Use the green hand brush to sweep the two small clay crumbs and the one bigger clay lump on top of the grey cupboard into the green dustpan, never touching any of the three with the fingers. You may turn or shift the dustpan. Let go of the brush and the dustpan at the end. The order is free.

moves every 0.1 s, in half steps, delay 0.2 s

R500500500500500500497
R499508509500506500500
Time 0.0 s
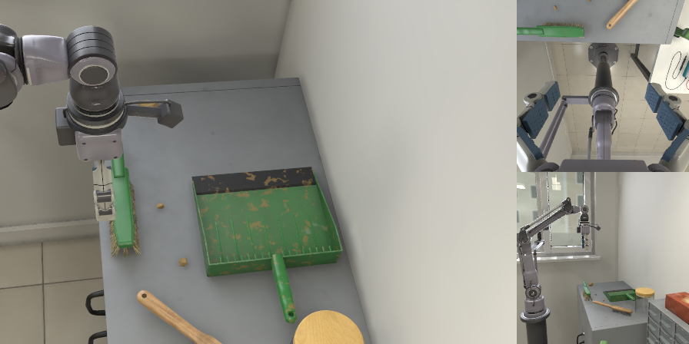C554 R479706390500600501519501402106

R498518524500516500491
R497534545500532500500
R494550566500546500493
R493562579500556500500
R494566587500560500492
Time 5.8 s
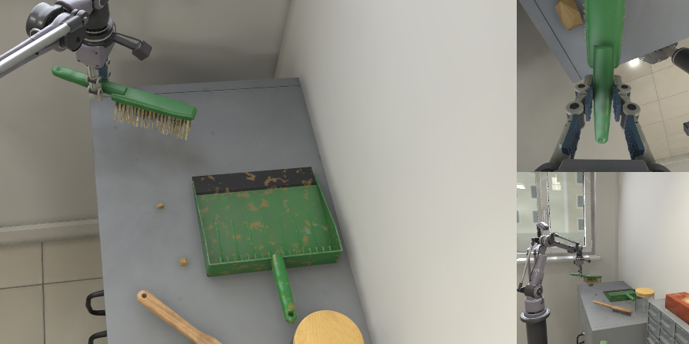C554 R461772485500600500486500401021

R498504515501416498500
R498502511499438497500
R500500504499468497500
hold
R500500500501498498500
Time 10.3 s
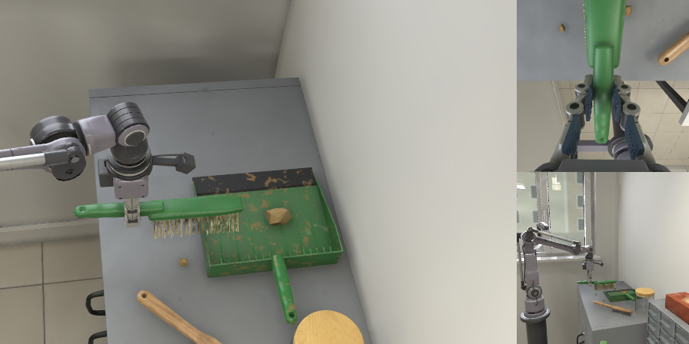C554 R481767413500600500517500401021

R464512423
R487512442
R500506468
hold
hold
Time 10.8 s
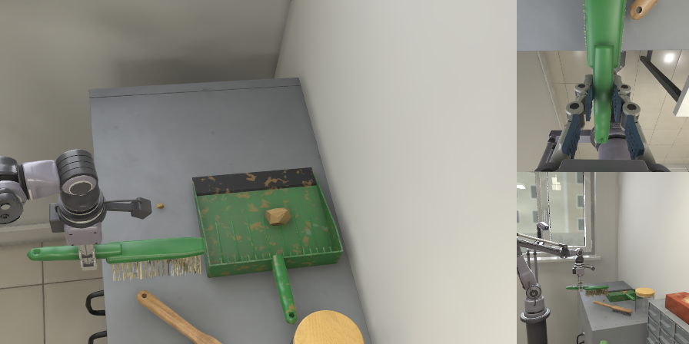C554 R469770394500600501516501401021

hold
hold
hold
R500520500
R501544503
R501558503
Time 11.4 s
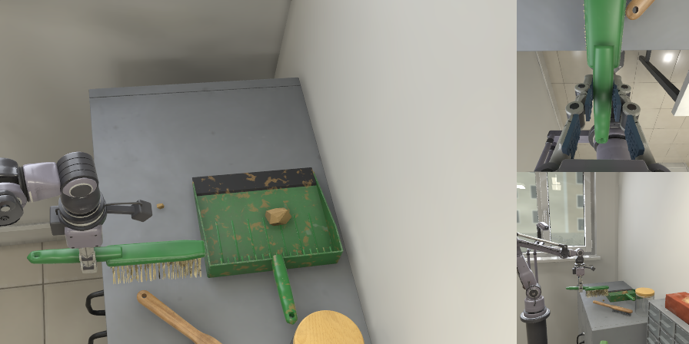C554 R469771394500600500516500401021

R499558509
R497540529499498497500
R492516553
R486504575501498498500
R484500592
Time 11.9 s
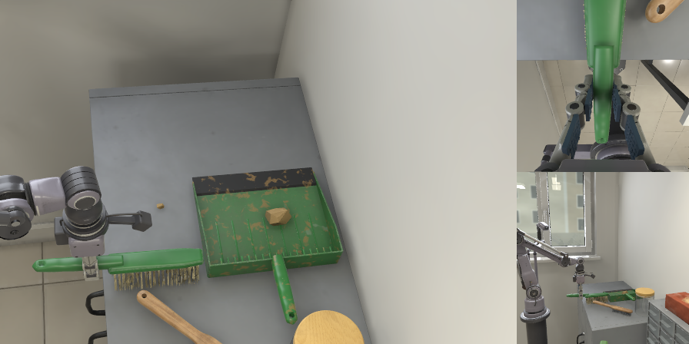C554 R468784398500600499517499401021

R480498606
R479498612
R479498615
R478498617
R479500615503504499500
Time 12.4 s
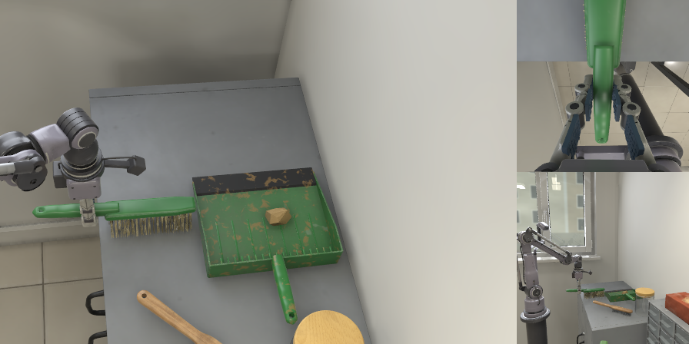C554 R463785425500600499518499402021

R482500610503510499500
R486498603503518499500
R489500598503524499500
R493500600503528499500
R499500606503530499500
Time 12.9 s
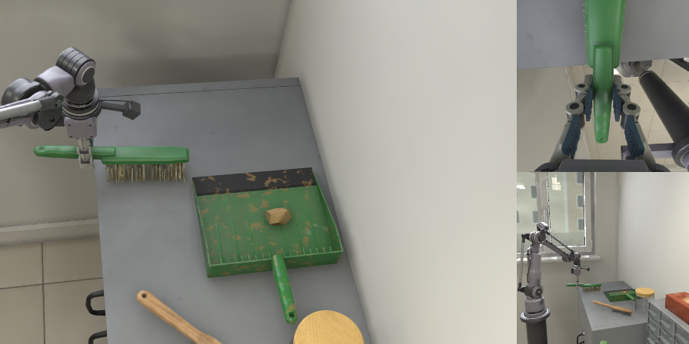C554 R459784455500600499508499400021

R506500612501534498500
R514500612501534498500
R522500614503534499500
R527498608503534499500
R526488587503528499500
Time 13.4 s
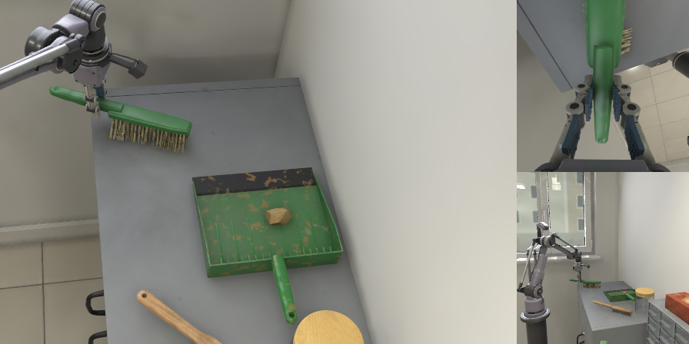C554 R460784485500600499477499403021

R520474558501516498500
R515462518501494498500
R515458481501468498500
R524472454501436498500
R532486440498410499500
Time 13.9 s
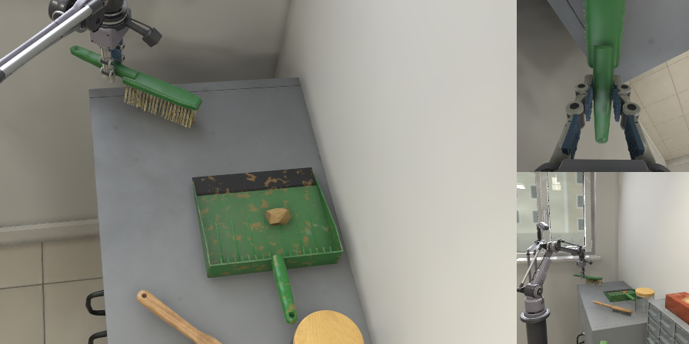C554 R466778501500600500467500406021

R536494433497402498500
R536494433497400498500
R535494435497402498500
R534494437498402499500
R534494437498402499500
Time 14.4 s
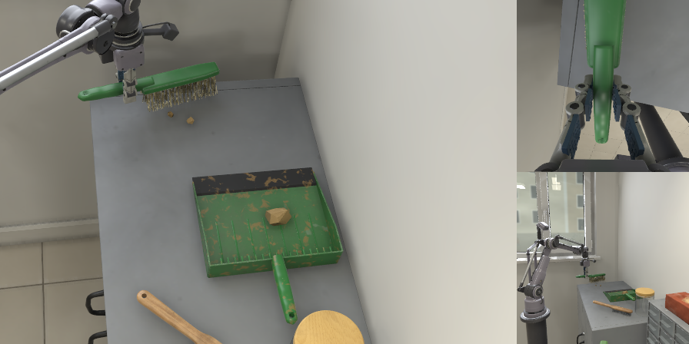C554 R475775484500600500550500413021

R534494437498404499500
R527494449498420499500
R518496464499444497500
R511496481501470498500
hold
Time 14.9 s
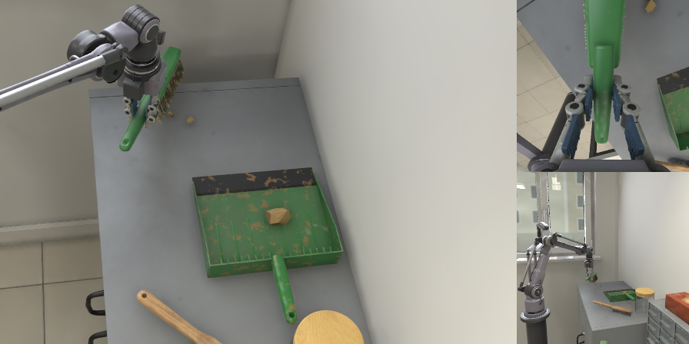C554 R483774469500600499598500479021

R500498500500498500500
hold
R500502500503500499500
R501518498
R501538494502500501500
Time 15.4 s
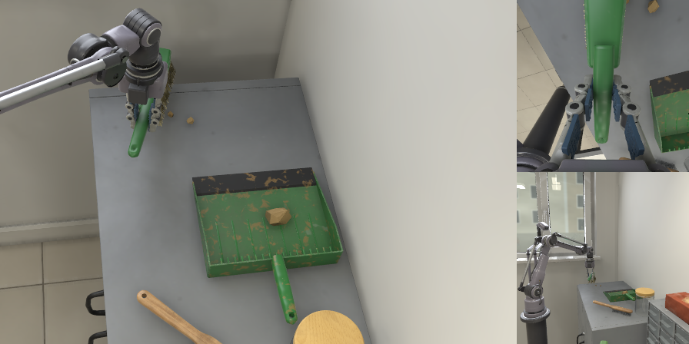C554 R484774467501600499599499488021

R509546492
R520542489
R545526489503508499500
R566508490503522499500
R572500488500552500500
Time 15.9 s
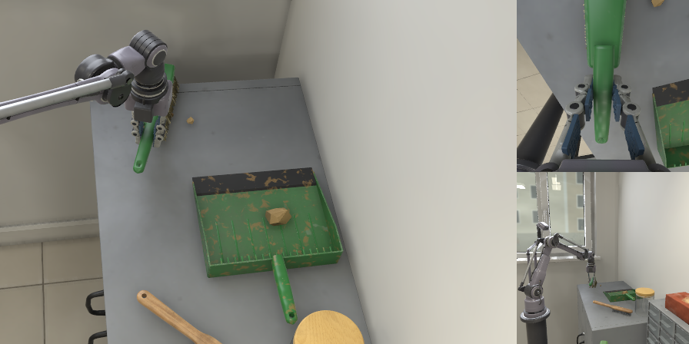C554 R487784465500600500599500487021

R563500490500578500500
R541502496500592500500
R518500506500598500500
R505500512500598500500
R501500514500592500500
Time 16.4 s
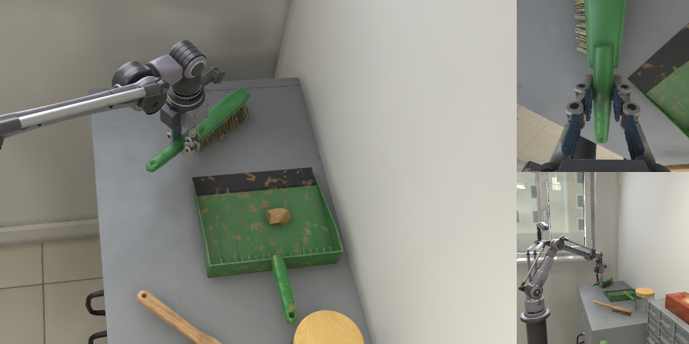C554 R503784463500600500572500430021

R505502499501564498500
R514500476503532499500
R541498445502514501500
R566494423500504500500
R571492409
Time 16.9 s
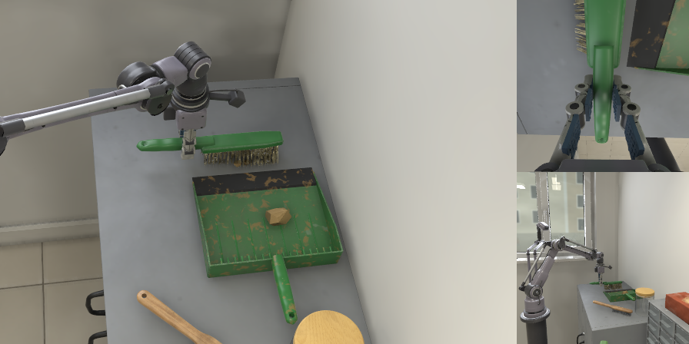C554 R505784461500600501520501402021

R561490411
R542492420
R520490438
R505466468
R496438495498502499500
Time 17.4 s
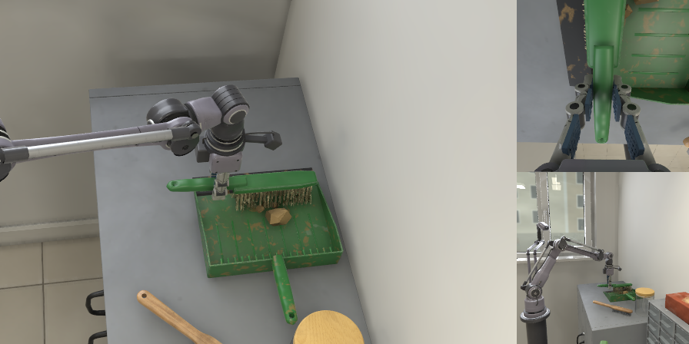C554 R521782439499600501519501402021

R473436514498514499500
R448448525499528497500
R418466533501544498500
R395484538501558498500
R386492540501562498500
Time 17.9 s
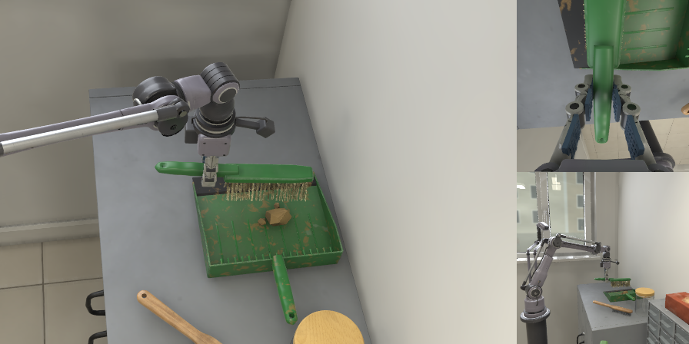C554 R513769440500600500503500400021

R392492539503560499500
R413492530502550501500
R440494520500534500500
R468496511500518500500
hold
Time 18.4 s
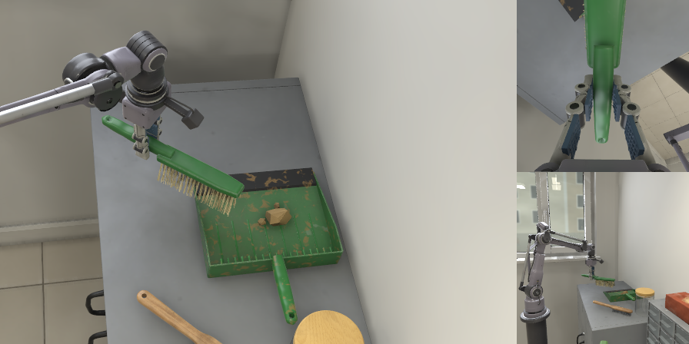C554 R486767449500600500453500412021

hold
hold
hold
hold
R492504502498520499500
R481510505498544499500
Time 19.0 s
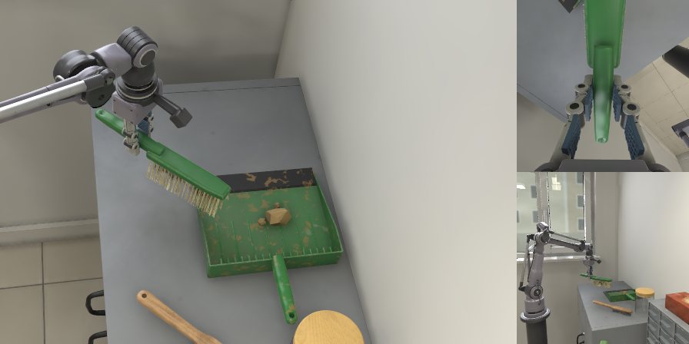C554 R483766450500600500449500414021

R472514509499564497500
R466518510499578497500
R465526508501580498500
R468534507501570498500
R481542505500546500500
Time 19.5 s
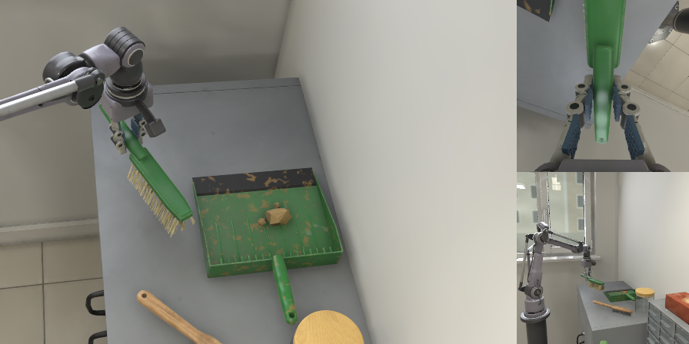C554 R477770452500600500416500446021

R492546502500520500500
R497544501498508499500
R500538500497502501500
R500520500
R500504500
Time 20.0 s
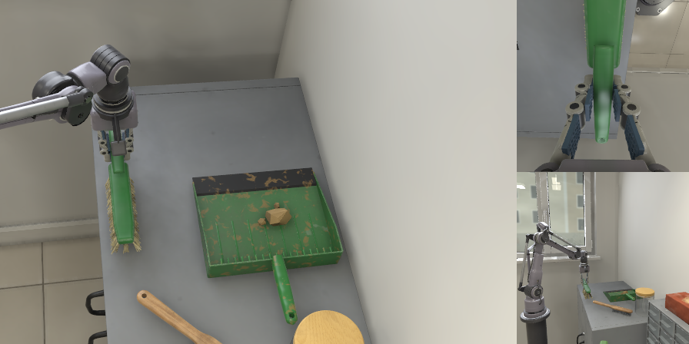C554 R473782453501600501402501481021

hold
hold
R500500500500500500510
R500500500500500500506
hold
hold
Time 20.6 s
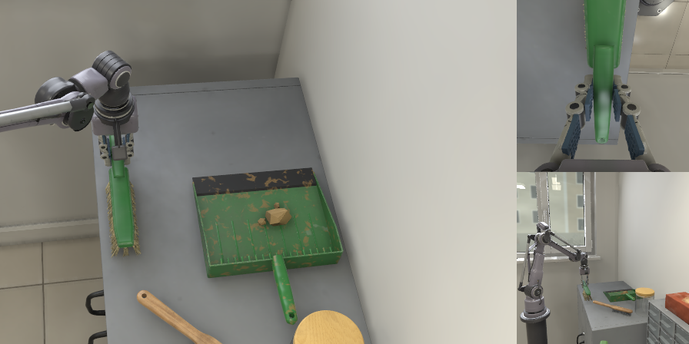C554 R473784453500600500402500481023

R500500500500500500528
hold
hold
hold
R500496500500500500509
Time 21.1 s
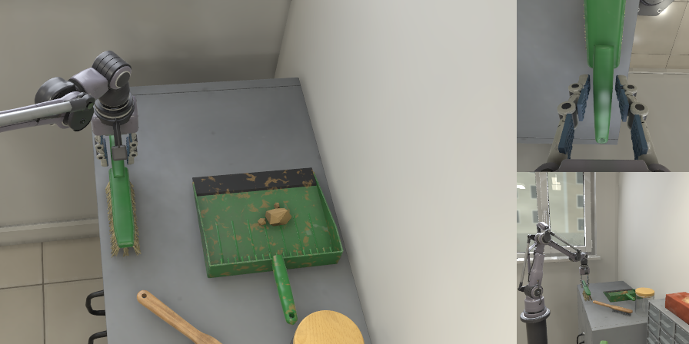C554 R473784453500600500402500481044

R500474500
R500448500500500500517
R500420500
R500400500500500500523
R499390497
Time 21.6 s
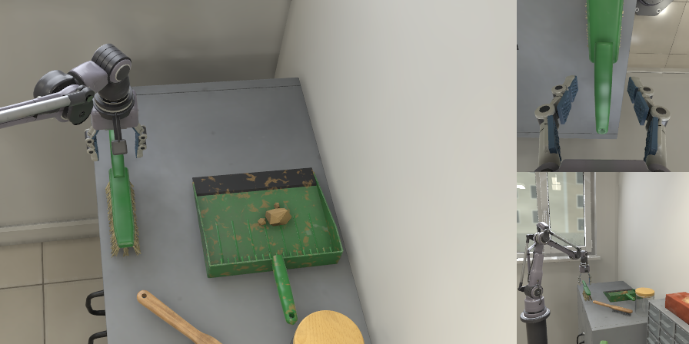C554 R473778453500600500402500481075

R499392497500500500516
R500412500
R500436500
R500466500
R500490500
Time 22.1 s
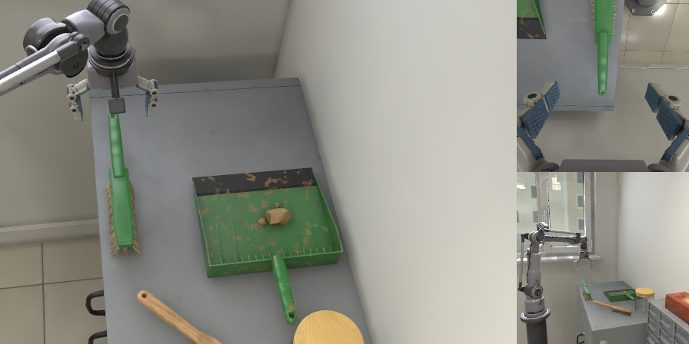C554 R473751453500600500402500481106

hold
hold
hold
hold
hold
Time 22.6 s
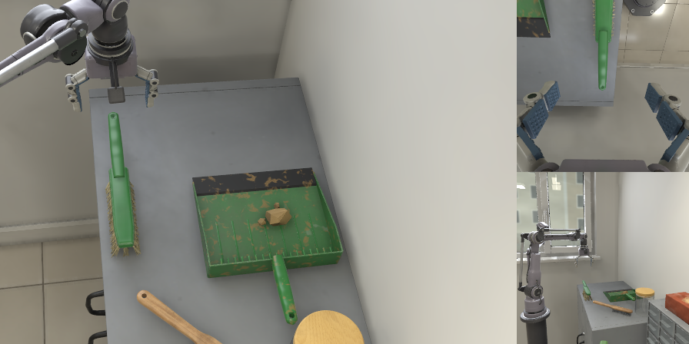C554 R473747453500600500402500481106

hold
hold
hold
hold
hold
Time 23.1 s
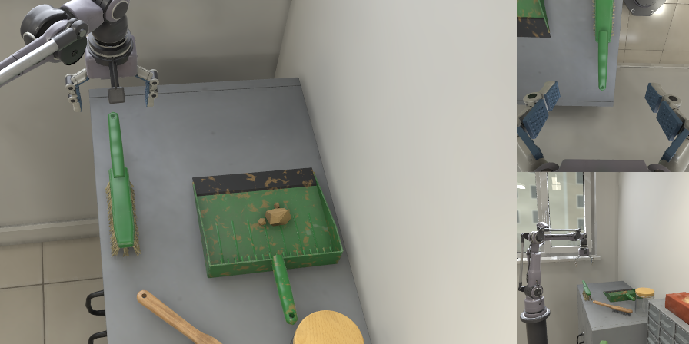C554 R473747453500600500402500481106

done
